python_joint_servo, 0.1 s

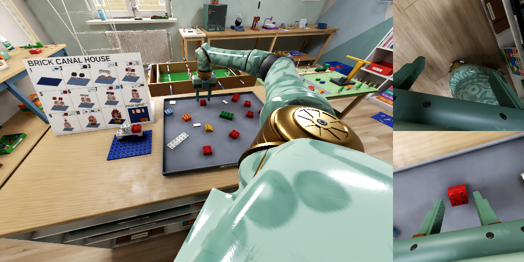R joints 109 82 -99 75 -120 103 11, 469 -609 843, 0 1 -100, -77 -64 0, 50. L joints 30 44 -40 121 86 -123 92, 396 240 666, 0 0 -100, 0 -100 0, 110. Torso joints 197. Base. Head -58 46. Camera 174 -68 1230, 37 -59 -72, -85 -53 0
right.servo_j([1.899, 1.427, -1.720, 1.309, -2.095, 1.797, 0.190])
right.gripper.move(0.050)
left.servo_j([0.517, 0.769, -0.691, 2.114, 1.503, -2.147, 1.610])
left.gripper.move(0.110)
torso.move(0.197)
base.move(0.000, 0.000, 0.000)
head.move(-1.012, 0.803)

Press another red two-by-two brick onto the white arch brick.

right.servo_j([1.875, 1.420, -1.722, 1.296, -2.074, 1.764, 0.199])
